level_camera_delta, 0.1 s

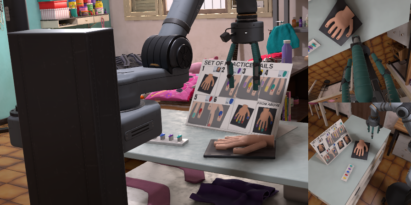R 280 317 1532, -1 100 -3, 96 0 -27, 89. Base. Camera 577, -1 23 97, 100 7 0

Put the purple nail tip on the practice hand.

R457526541499475502460 B500500500
